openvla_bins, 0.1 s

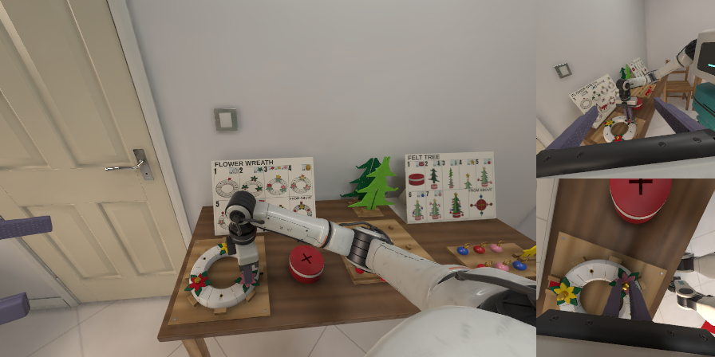R -63 290 566, 0 86 50, 28 48 -83, 17. L -294 98 230, 76 -5 65, 60 42 -68, 128. Base. Head -36 30. Camera 1364, 0 -87 -50

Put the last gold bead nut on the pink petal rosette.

128 128 128 128 129 128 21 128 128 128 128 128 128 255 128 128 128 128 128
